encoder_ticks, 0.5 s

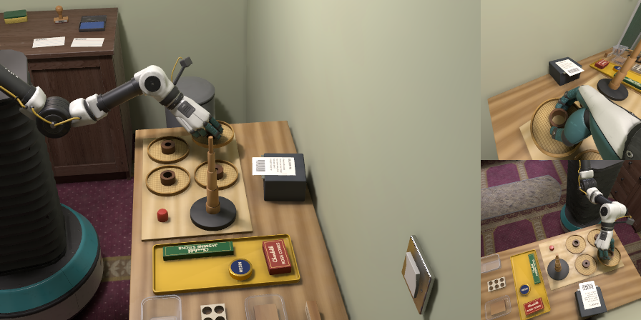R joints 39 10 79 -13 -71 75, 669 -362 85, 49 22 -84, 40 -92 0, 35, tips 15 20 124, 24 70 126, 7 71 125, -9 40 58, -21 40 53. Torso joints 290. Base. Camera 349 -1749 1095, 22 75 -62, 96 -28 0
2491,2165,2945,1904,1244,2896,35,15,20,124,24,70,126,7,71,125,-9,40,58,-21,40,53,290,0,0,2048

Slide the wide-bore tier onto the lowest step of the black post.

2591,2240,2987,1919,1077,2917,20,16,35,121,23,62,124,6,63,123,-10,41,57,-22,42,51,290,0,0,2048
